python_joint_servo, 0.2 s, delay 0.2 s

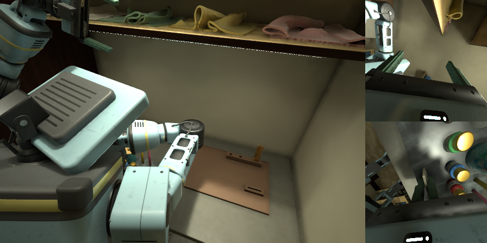R joints 112 25 -92 127 85 -89 33, 341 -60 62, 0 0 -100, 93 -36 0, 11. L joints 143 2 -44 66 -55 72 -102, 355 -129 647, -22 -92 -32, -4 -31 95, 110. Torso joints 414. Base. Camera -203 -317 734, 82 -2 -57, 0 -100 3
right.servo_j([1.955, 0.443, -1.599, 2.218, 1.485, -1.559, 0.576])
right.gripper.move(0.011)
left.servo_j([2.501, 0.040, -0.775, 1.153, -0.955, 1.254, -1.778])
left.gripper.move(0.110)
torso.move(0.414)
base.move(0.000, 0.000, 0.000)

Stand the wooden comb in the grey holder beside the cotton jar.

right.servo_j([1.985, 0.443, -1.562, 2.222, 1.537, -1.583, 0.579])
